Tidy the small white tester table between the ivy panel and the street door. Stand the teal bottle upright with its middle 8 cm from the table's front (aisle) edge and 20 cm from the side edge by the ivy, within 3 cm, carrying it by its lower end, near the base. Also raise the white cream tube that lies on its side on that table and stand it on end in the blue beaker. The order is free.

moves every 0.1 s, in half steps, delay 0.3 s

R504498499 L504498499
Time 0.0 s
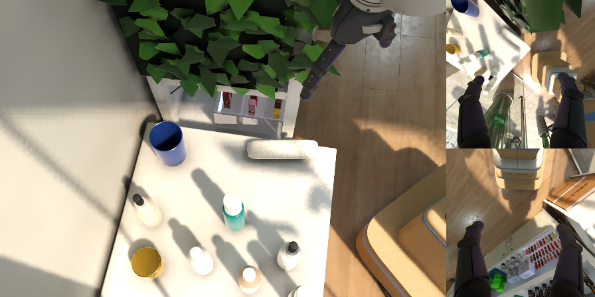C566 R634678376500600500418500443126t500426646i500574647e681599401 L538641342500600500582500557126t500575646i500426647e590576316

hold
Le500498494
Lt500498500i500503500
L502508483503494503500t500488500i500512500
L497524466505486505500t500488500i500512500
L495540450508478508500t500490500i500511500
L493550440509474512500t500493500i500511500
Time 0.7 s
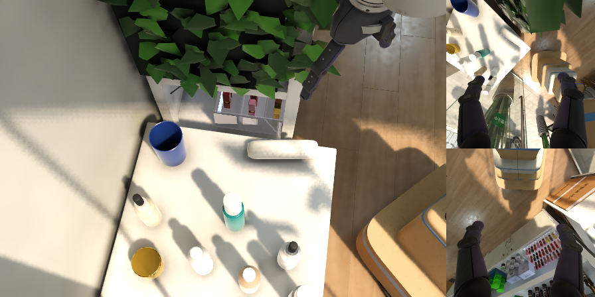C566 R634678376500600500418500443126t500426646i500574647e681599401 L538641342500600500582500557126t500574646i500427647e591575315

L491560442510470514500t500495500i500511500e524512537
L493566454510468514500t500495500i500511500
L495570470512468514500t500494500i500511500
L495574487511470512500t500493500i500511500e494520526
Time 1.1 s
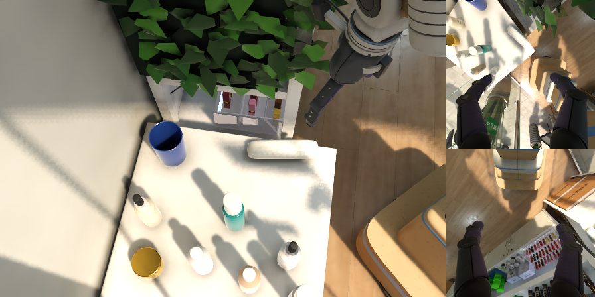C566 R634678376500600500418500443126t500426646i500574647e681599401 L536649333495600505573500569101t500560647i500442647e597576322

L496578501509470512500t500492500i500504500e490524527
L497586511510468514500t500492500i500505500e487534538
L499588519510468514500t500492500e485544545
L498588523511470512500t500501500i500501500e481552546
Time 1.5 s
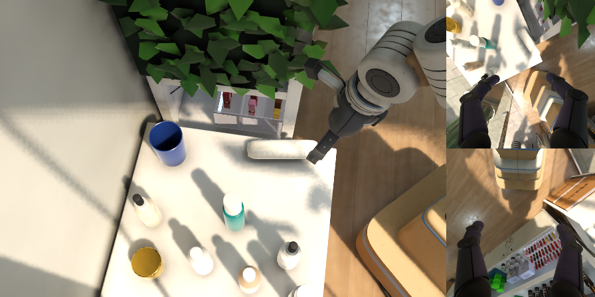C566 R634678376500600500418500443126t500426646i500574647e681599401 L534665326484598512555499583079t500552647i500456647e599579328

L499592527512470514500t500496499i500513498e481560548
L500590531512470514500i500501500
L503590536511472512500t500496500
L507590542511476510500t500498500
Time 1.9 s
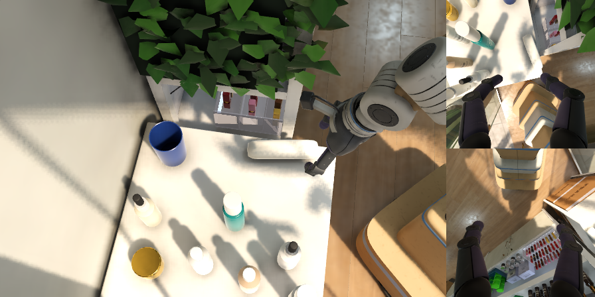C566 R634678376500600500418500443126t500426646i500574647e681599401 L532685330472595514534496594068t500544647i500460647e595588337

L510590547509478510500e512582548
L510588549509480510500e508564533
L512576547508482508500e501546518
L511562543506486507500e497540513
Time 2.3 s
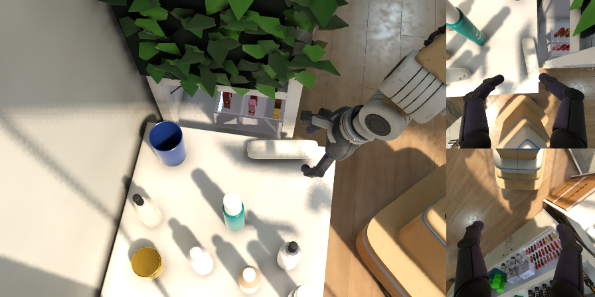C566 R634678376500600500418500443126t500426646i500574647e681598401 L531705337462591514515491599062t500540646i500462647e594603348

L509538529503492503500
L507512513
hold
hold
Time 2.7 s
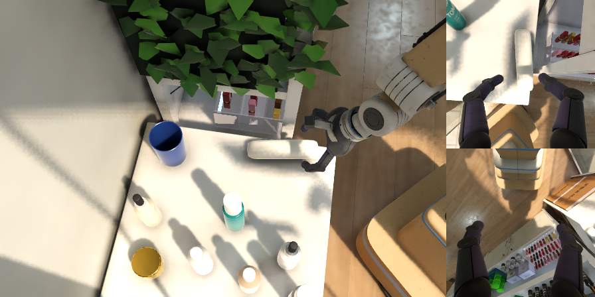C566 R634678376500600500418500443126t500426646i500574647e681598401 L533722346455588513502487599062t500540646i500461647e595614353

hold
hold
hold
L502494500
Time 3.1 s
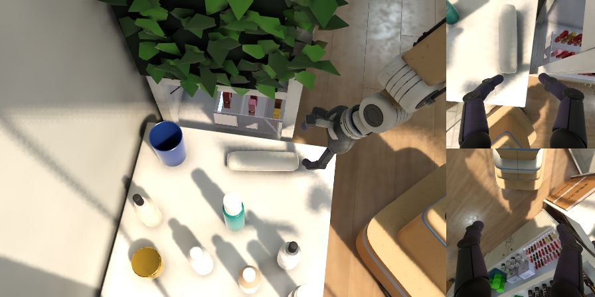C566 R634678376500600500418500443126t500426646i500574647e681598401 L533724348455588513501487599062t500540646i500461647e596616353

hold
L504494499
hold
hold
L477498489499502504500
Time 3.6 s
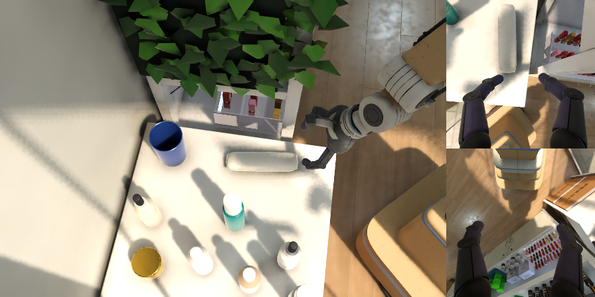C566 R634678376500600500418500443126t500426646i500574647e681598401 L533723348455588513501486599062t500540646i500461647e596615353

L451500477496502507500
L437504473492504508500
L439510472492504508500
L463528483495502505500e480552503
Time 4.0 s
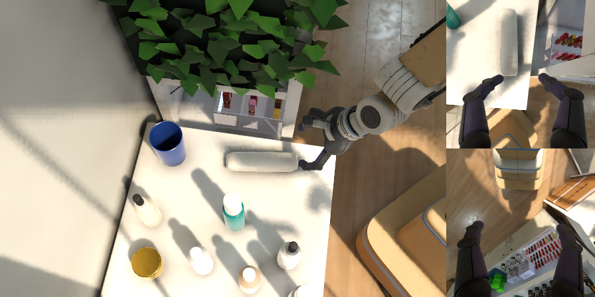C566 R634678376500600500418500443126t500426646i500574647e681598401 L530723346453587512502487599062t500540646i500461647e594616353

L491544496
L504544501
L507532502
L506516500
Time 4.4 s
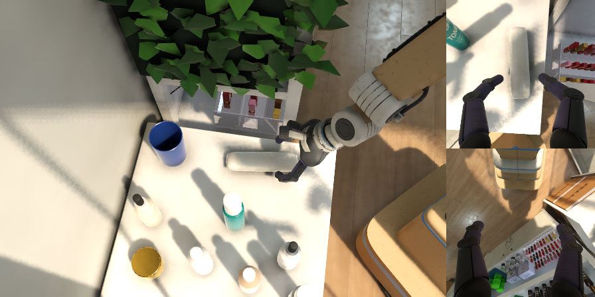C566 R634678376500600500418500443126t500426646i500574647e681598401 L519729342450586509505492600062t500540646i500461647e587623352

hold
hold
hold
L502496500t500495500i500505499
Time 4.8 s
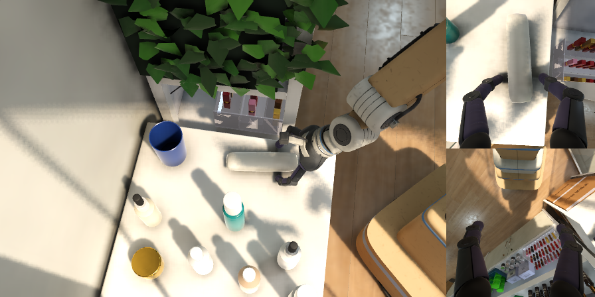C566 R634678376500600500418500443126t500426646i500574647e681598401 L520735343450586509505492600062t500540646i500461647e587630353

hold
Lt500495500i500505500
Lt500495500i500505500
Lt500495500i500505500
Lt500495500i500505500
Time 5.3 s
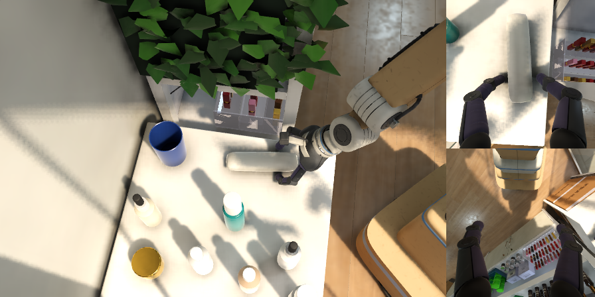C566 R634678376500600500418500443126t500426646i500574647e681598401 L520735343450586509505492600054t500536646i500465646e587631353

Lt500495500i500504500
Lt500495500i500504500
Lt500495500i500504500
Lt500498499i500504499
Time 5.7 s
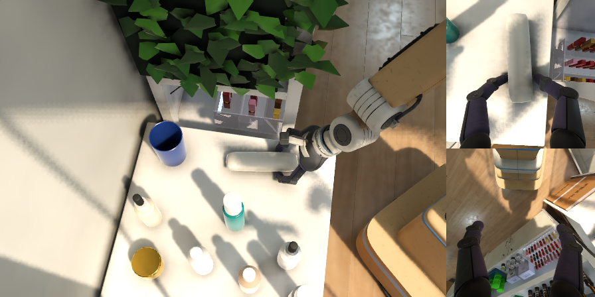C566 R634678376500600500418500443126t500426646i500574647e681598401 L520735343450586509505492600043t500530646i500471646e587631353

Lt500492498i500513497
Lt500487495i500522493
L498488499t500485495i500523492
L487470499t500484495i500523492
L479456499
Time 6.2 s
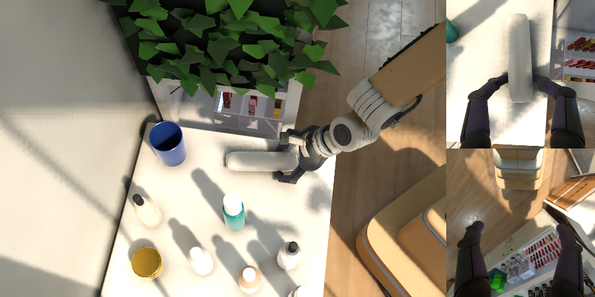C566 R634678376500600500418500443126t500426646i500574647e681598401 L520735343450586509505492600038t500527646i500473646e587631353

L475450500
L482460501
L490476501499500502500
hold
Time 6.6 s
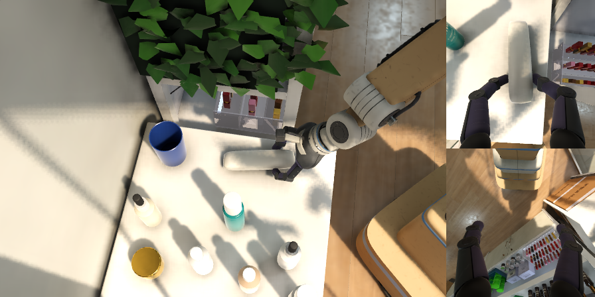C566 R634678376500600500418500443126t500426646i500574647e681598401 L517730342450586509505492600036t500526645i500473646e586627352

hold
hold
L500488500508492498500
L496480499516484496500
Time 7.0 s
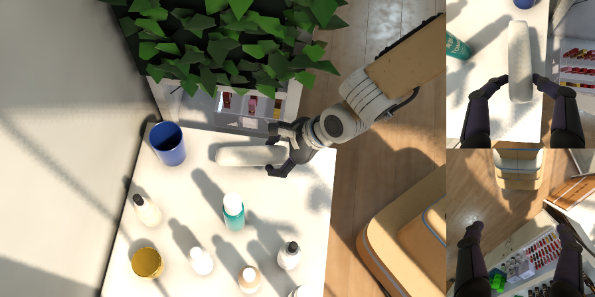C566 R634678376500600500418500443126t500426646i500574647e681598401 L514725343449586509504493600036t500526645i500473646e586624351

L494476500521480495500e487490491
L492472500523476494500e490492492
L492470500525474494500e490492492
L491470498525474494500e484488487
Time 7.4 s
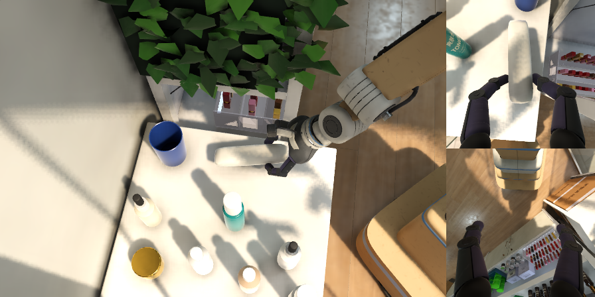C566 R634678376500600500418500443126t500426646i500574647e681598401 L513724343450586510499487599036t500526645i500473646e584622350

L491470498525474494500e482488486
L490470501525474494500e484490487
L490470501526474496500e484486486
L492470500526474496500e481484482
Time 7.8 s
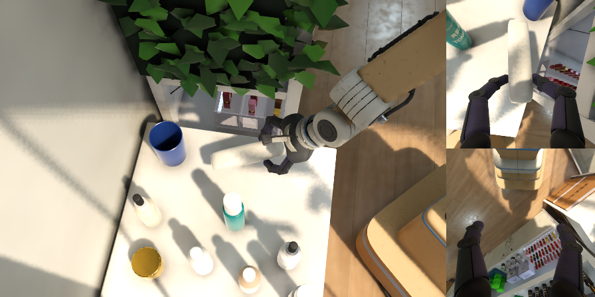C566 R634678376500600500418500443126t500426646i500574647e681599401 L511719343452586517480470593036t500526645i500473646e582620348

L492470500527474493500e483486484
L492470500525476494500e487494489
L490470501525474494500e486492487
L492470500525474494500
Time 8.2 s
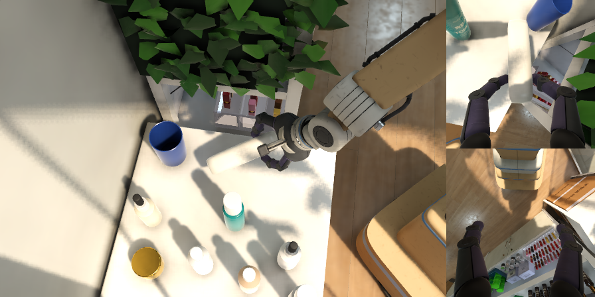C566 R634678376500600500418500443126t500426646i500574647e681598401 L508713343452584524460455580036t500526645i500473646e579616345

L491470498525474494500
L491472498525474494500
L490472501525474494500
L488472501525474494500
